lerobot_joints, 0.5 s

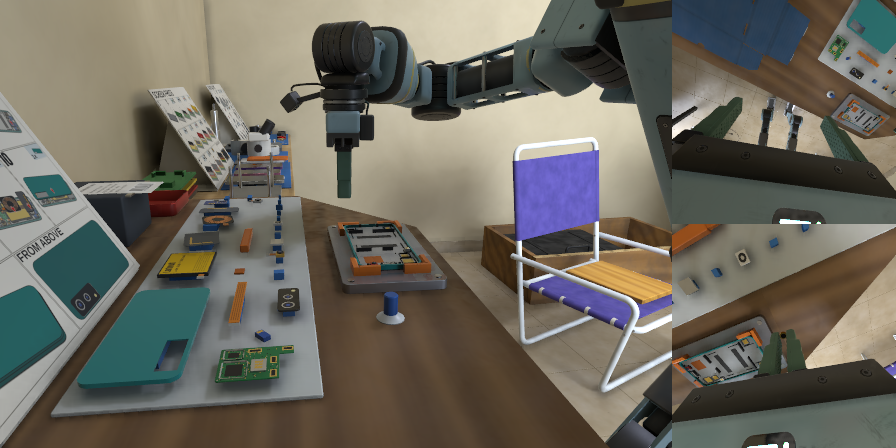R joints 60 74 -20 122 83 -105 61, 404 -414 59, 0 0 -100, -40 -92 0, 9. L joints 140 19 -74 86 -75 112 -108, 500 73 285, 0 0 -100, 0 -100 0, 110. Torso joints 321. Base. Camera 669 261 226, -33 -90 -30, -94 35 -1
{"right_j1.pos": 60.1, "right_j2.pos": 74.4, "right_j3.pos": -19.7, "right_j4.pos": 121.9, "right_j5.pos": 82.5, "right_j6.pos": -104.6, "right_j7.pos": 60.7, "right_grip.pos": 8, "left_j1.pos": 139.5, "left_j2.pos": 18.9, "left_j3.pos": -74.0, "left_j4.pos": 85.9, "left_j5.pos": -74.6, "left_j6.pos": 111.8, "left_j7.pos": -107.7, "left_grip.pos": 100, "t1.pos": 320.8, "forward.pos": 0.0, "left.pos": 0.0, "turn_left.pos": 0.0}

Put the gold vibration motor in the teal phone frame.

{"right_j1.pos": 73.9, "right_j2.pos": 68.7, "right_j3.pos": -30.9, "right_j4.pos": 123.7, "right_j5.pos": 83.3, "right_j6.pos": -108.8, "right_j7.pos": 63.8, "right_grip.pos": 7, "left_j1.pos": 139.6, "left_j2.pos": 18.9, "left_j3.pos": -74.0, "left_j4.pos": 85.9, "left_j5.pos": -74.6, "left_j6.pos": 111.9, "left_j7.pos": -107.7, "left_grip.pos": 100, "t1.pos": 319.8, "forward.pos": 0.0, "left.pos": -0.1, "turn_left.pos": 0.0}
